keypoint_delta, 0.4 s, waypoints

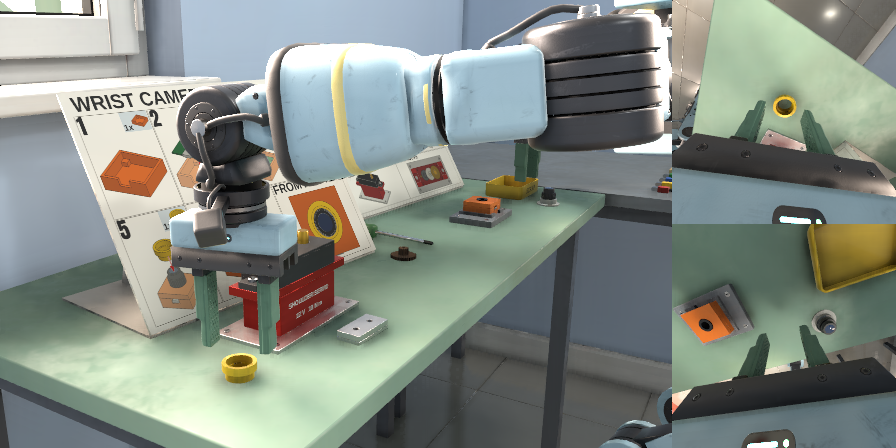R 365 258 1319, -1 100 -1, 63 1 78, 43. L -97 285 633, 0 100 -1, -95 1 31, 50. Base. Camera 330, 0 26 97, 100 0 0

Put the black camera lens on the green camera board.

R557507540501500505500500494 L500500500
